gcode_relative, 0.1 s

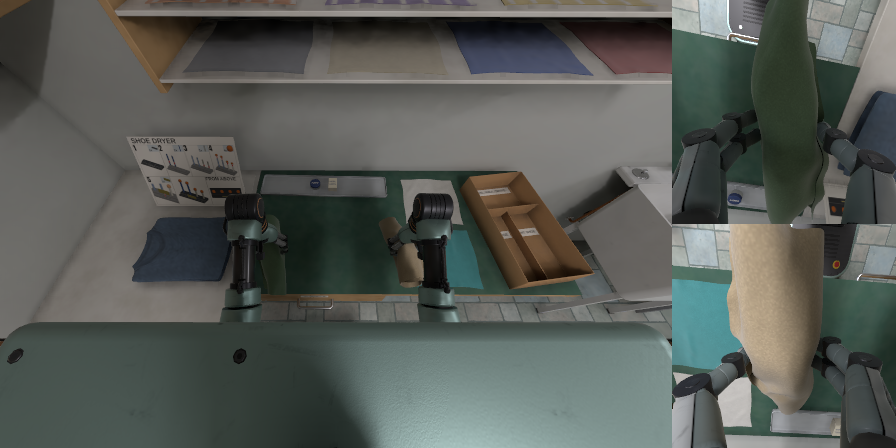R 408 -220 193, 0 1 -100, -12 99 1, 56, tips 0 -43 145, 12 30 147, -12 31 147. L 406 210 193, -1 0 -100, -13 99 0, 59, tips 0 43 145, 12 -35 147, -12 -32 147. Base. Head 0 60. Camera 120 1 860, 49 0 -87, 0 -100 0

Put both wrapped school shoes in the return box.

T1 G91 G1 X0.0 Y0.0 Z0.0 A0.0 B0.0 C0.0 S41.3
T2 G91 G1 X0.0 Y0.0 Z0.0 A0.0 B0.0 C0.0 S44.3
M100 (base) 2.5 -3.6 0.0
